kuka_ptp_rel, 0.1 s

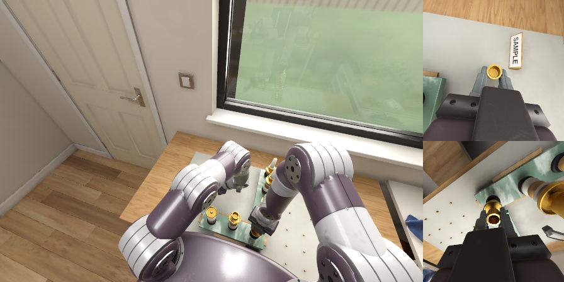R joints -25 18 48 114 -54 0 -82, 280 -87 135, 0 0 -100, 33 94 0, 29. L joints -24 68 22 76 -56 50 162, 435 178 54, 1 69 -73, 100 -3 -1, 29. Torso joints 805. Base. Camera 17 25 900, 64 22 -74, 32 -95 0

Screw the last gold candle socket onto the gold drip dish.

R: GRIP(0.8)
L: PTP_REL {A1 -0.01, A2 1.11, A3 -0.13, A4 -1.02, A5 0.04, A6 0.03, A7 -0.04}
L: GRIP(0.2)
